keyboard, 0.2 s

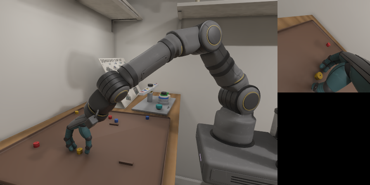R -164 263 395, 0 100 -1, -93 0 36, 38, tips 13 14 104, 20 64 105, 5 65 105. Base. Camera 283, 1 23 97, 100 -3 0

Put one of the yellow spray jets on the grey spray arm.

> f1 x8 thumb 0 2 0 index 0 -3 0 middle 0 -3 0
